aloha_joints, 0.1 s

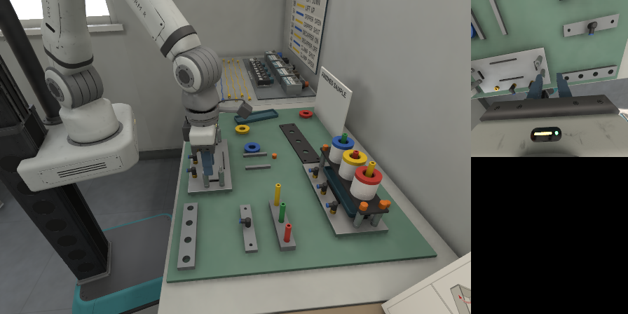R joints 51 22 118 0 40 -31, 347 -347 933, 0 1 -100, -34 -94 -1, 28. Torso joints 488. Base. Camera 260 -814 1302, 25 76 -59, 94 -33 -3
[0.883, 0.384, 2.060, 0.009, 0.704, -0.546, 0.26, 0.488, 0.000, 0.000, 0.000]

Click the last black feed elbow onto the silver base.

[0.915, 0.493, 1.903, 0.007, 0.744, -0.542, 0.26, 0.488, 0.000, 0.000, 0.000]
